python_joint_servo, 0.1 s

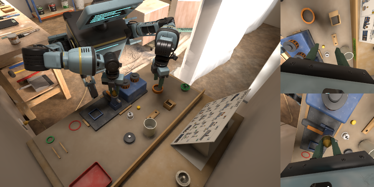R joints 150 29 -110 107 -65 80 111, 457 -111 165, 0 0 -100, 65 76 0, 27. L joints 143 17 -101 69 114 -95 123, 578 98 235, 1 0 -100, 95 -31 1, 54. Torso joints 394. Base. Camera 1027 -373 835, -53 42 -74, 57 82 5
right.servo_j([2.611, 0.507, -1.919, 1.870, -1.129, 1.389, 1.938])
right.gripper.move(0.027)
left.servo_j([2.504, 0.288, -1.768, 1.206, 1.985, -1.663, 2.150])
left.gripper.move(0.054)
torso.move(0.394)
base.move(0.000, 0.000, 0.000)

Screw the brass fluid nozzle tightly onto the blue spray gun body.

right.servo_j([2.621, 0.508, -1.930, 1.874, -1.122, 1.381, 2.031])
right.gripper.move(0.016)
